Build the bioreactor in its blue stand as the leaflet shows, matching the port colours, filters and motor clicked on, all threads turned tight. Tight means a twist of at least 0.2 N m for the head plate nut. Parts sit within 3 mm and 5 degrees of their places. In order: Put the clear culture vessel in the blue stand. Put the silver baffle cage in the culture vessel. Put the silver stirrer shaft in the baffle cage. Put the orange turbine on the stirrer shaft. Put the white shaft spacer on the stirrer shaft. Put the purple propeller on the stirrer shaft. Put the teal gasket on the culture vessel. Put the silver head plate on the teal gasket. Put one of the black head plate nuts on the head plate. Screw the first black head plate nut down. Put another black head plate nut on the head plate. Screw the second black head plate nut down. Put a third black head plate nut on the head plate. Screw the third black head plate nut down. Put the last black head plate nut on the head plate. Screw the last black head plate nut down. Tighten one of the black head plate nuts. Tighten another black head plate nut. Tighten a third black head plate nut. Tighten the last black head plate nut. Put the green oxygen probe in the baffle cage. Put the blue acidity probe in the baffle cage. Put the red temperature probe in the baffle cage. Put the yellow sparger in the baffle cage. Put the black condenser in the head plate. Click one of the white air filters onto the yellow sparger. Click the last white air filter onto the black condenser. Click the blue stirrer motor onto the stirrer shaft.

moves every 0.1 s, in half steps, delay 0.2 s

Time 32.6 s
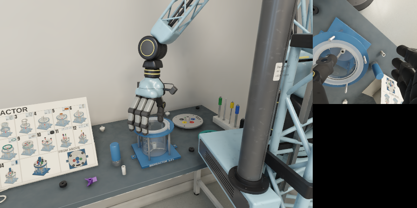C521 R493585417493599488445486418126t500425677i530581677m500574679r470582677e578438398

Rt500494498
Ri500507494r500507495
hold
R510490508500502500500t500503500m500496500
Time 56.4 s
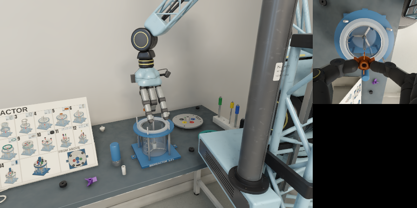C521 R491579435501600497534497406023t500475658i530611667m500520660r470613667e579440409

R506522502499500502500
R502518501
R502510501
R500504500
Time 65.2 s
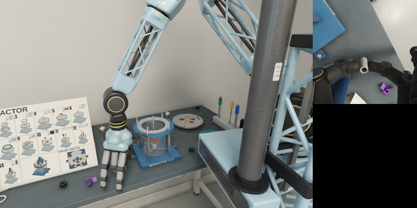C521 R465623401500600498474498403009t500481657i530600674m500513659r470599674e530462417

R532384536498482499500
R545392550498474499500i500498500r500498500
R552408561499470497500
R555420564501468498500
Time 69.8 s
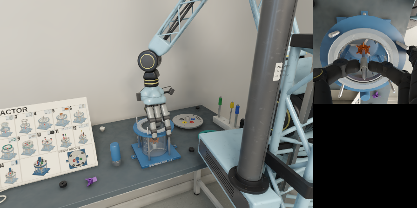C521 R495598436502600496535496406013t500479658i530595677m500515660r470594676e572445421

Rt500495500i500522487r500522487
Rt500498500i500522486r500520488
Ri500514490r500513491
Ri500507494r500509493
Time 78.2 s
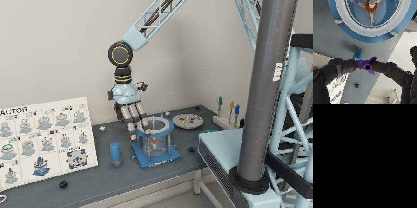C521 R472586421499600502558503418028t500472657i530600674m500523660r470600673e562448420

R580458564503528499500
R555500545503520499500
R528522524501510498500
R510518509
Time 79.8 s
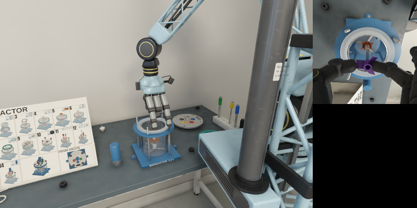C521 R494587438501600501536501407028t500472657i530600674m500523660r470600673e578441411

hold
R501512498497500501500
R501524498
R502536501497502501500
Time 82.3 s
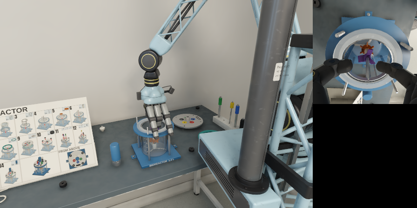C521 R494597438500600500535500406045t500464657i530620661m500532660r470618662e573444419

Rr500501499
R500496500t500501500r500501499
R500474500
R500446500r500504496
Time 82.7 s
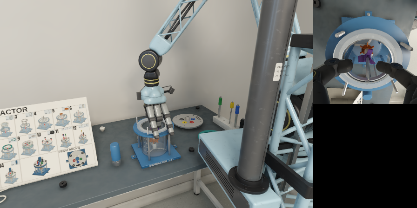C521 R495597438500600500535500406044t500465658i530624657m500532660r470622660e573444419

R502418501r500503497
R502406501
R500412500
R500430500
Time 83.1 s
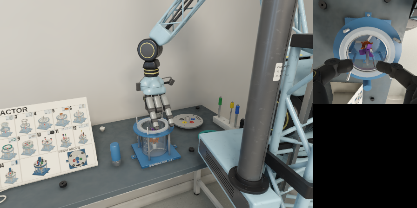C521 R494585438499600500535500406044t500465658i530624657m500532660r470622659e578441412

R500462500
hold
R500500500
hold
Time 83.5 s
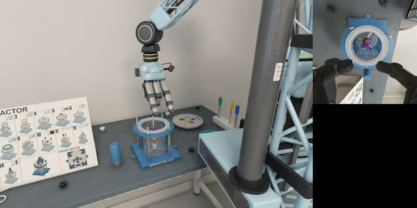C521 R494573438499600500535500406044t500465658i530624657m500532660r470622659e583438401

B499500500
B490500500
B475500500
B460500500
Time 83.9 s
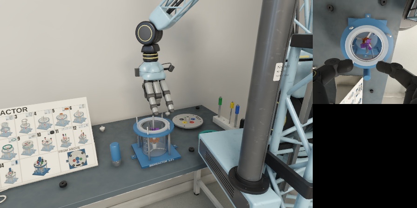C521 R494573438500600500535500406044t500465658i530624657m500532660r470622659e583438402

B452500500
B452500500
B461500500
B476500500
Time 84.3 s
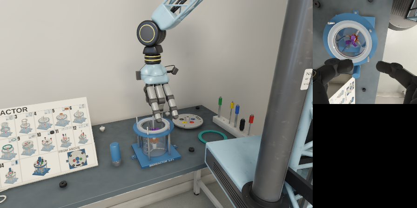C521 R497573421500600500535500407044t500465658i530624657m500532660r470622659e586438388

hold
hold
hold
hold
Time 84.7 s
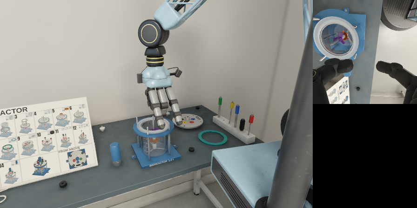C521 R499573413500600500535500406044t500465658i530624657m500532660r470622659e588438377

hold
hold
R518504516500520500500t500503500m500498500r500502498
R537508535500540500500t500506500m500495500
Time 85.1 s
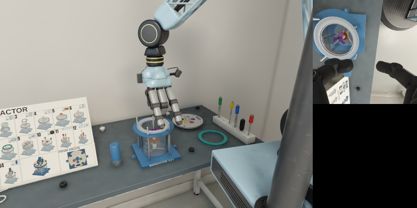C521 R499573413500600500535500406044t500465658i530624657m500532660r470622659e588438377

R555512552500558500500t500506500m500495500
R561514558500566500500t500505500m500495500r500503497
R564514561500572500500t500505498i500498502m500492496r500502498
R566516562501572498500t500499500i500501500m500499500r500504497
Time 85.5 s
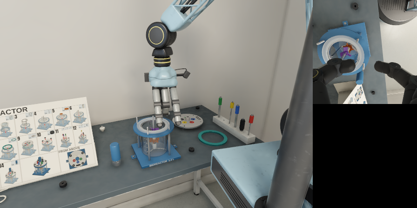C521 R507575421500600500506500400035t500470658i530624657m500528660r470621660e589438376

R566516562501572498500t500499500m500498500
R566516562501572498500t500504498i500496503m500490497r500501499
R566514562500572500500t500500501i500499500m500501501r500502498
R566516562500570500500t500501500i500503497
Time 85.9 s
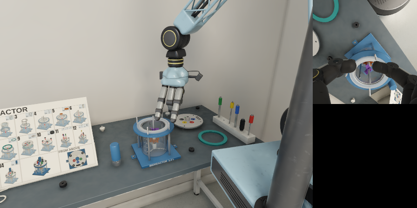C521 R520578433500600500455500410030t500471658i530624657m500524659r470623658e591438376

R566516562501570498500t500499501i500505496
R566518562501572498500i500508493
R566522562501572498500i500505496
R566528562500570500500i500502498
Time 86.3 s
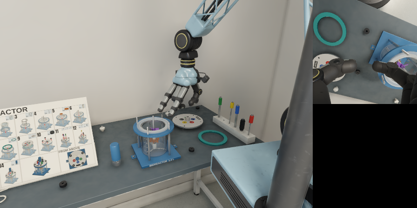C521 R533582446501600499417500444029t500473658i530622660m500525660r470625657e593438380

R566542562502570501500
R563558558503568499500
R550584548501556498500
R535604535500538500500
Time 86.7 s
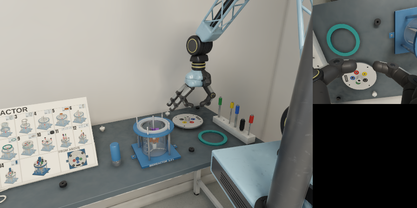C521 R547589459500600499400500492030t500472658i530625657m500525660r470625657e594440388

R518620516502520501500
R507620504
R499604497
R497576497
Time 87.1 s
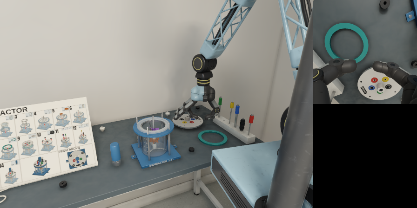C521 R553610465500600498402500517030t500472658i530625657m500525660r470625657e592447406

R499542497
hold
hold
hold
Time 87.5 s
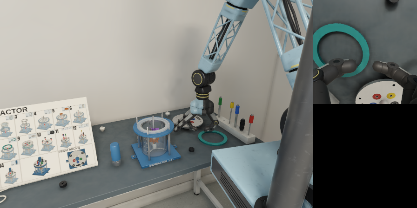C521 R553624465500600499401500517030t500472658i530625657m500525660r470625657e586454419

R497522497
R494544498
R494552498
R498540499
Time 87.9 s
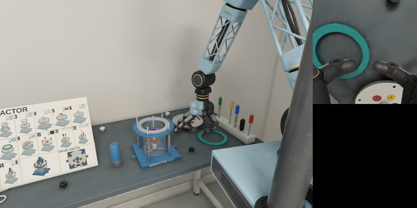C521 R553626464500600499401500516030t500472658i530625657m500525660r470625657e586454419

R501522498
hold
hold
Rt500502500m500499500
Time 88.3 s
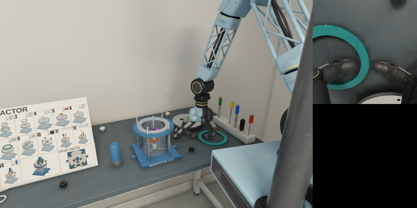C521 R552633464500600499401500516029t500472657i530625657m500525660r470625657e582459426

Rt500505500m500496500
hold
Rm500496500
Rt500503501m500496501
Rm500496501
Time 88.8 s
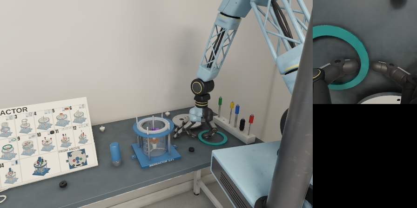C521 R552633464500600499401500516023t500476657i530625657m500522659r470625657e582459426

Rt500503500m500496500
Rt500504500m500495500
Rt500504500m500495500
Rt500504500m500495500
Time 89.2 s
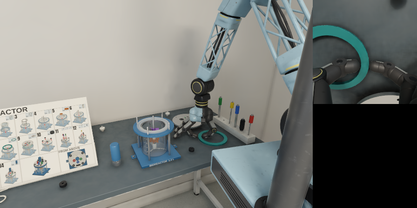C521 R552633464500600499401500516017t500478658i530625657m500518660r470625657e582459426

Rt500504500m500500501
Rt500506496i500496503m500488493r500497503
Rt500514490i500493506m500475483r500493506
Rt500520485i500493506m500466473
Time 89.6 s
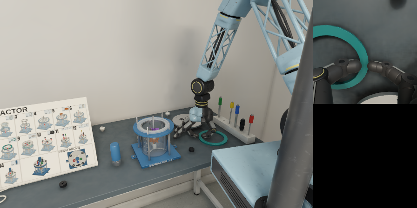C521 R552633464500600499401500516010t500482658i530625657m500515660r470625657e582459425

Rt500520486i500492506m500467475r500492506
Rt500522486i500492506m500466475r500492506
Ri500492506m500466474r500492506
Ri500492506r500492506
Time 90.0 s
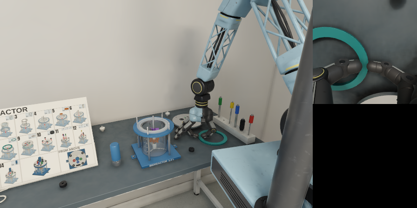C521 R552633464500600499401500516008t500483657i530619662m500513660r470619662e582459426

Rm500466473r500492506
Ri500492505
Ri500492505r500492505
R503500499
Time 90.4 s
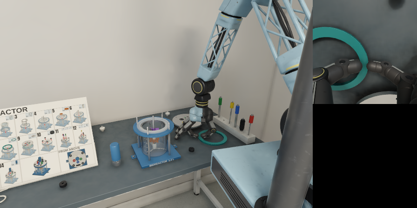C521 R552633464498600500401499516007t500483658i530616664m500513660r470616664e583459426

Ri500492505r500492505
R504500499i500492505r500492505
R504500501
Ri500492505r500492505
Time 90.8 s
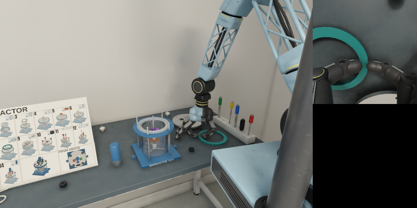C521 R552633464498600500401498516007t500483658i530613666m500513660r470613666e583459425

R502500501
R503498499i500492505r500492505
R503492499
R503486499i500492505r500492505
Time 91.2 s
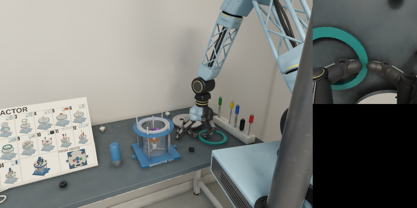C521 R552632464498600500401498516007t500483658i530610668m500513660r470610668e584458425

R502476501i500492505r500492505
R500470500i500491504r500492504
R500466500
R500466500i500494502r500496502
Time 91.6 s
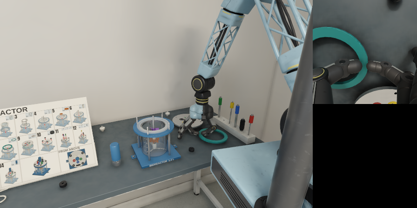C521 R552629464499600499401500516007t500483658i530601673m500513660r470602673e584457423

R500478500r500496501
hold
hold
hold
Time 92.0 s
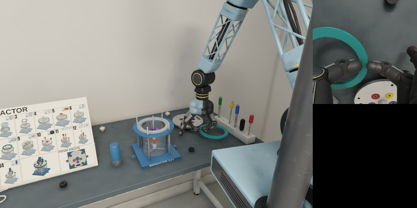C521 R552623464500600499401500516007t500483658i530595676m500513660r470595676e586454418

hold
R500482500
R500460500
R500438500
R500426500
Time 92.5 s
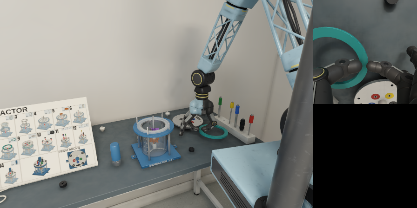C521 R552623464500600499401500516007t500483658i530594676m500513660r470594676e586453417

R500416500t500524481m500470477
R498412499t500524483m500476485
R488412498498504499500
R470418494499506497500
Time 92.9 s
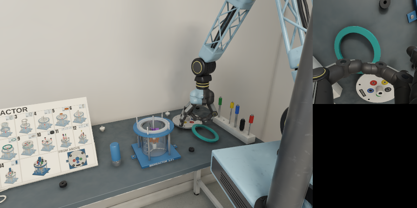C521 R552608464500600499401500516000t500484658i530594676m500503652r470594676e591447406

R451428488499510497500t500523483m500474482
R436442483501512498500t500523483m500473482
R438460484500514500500m500473481
R461482489t500524483
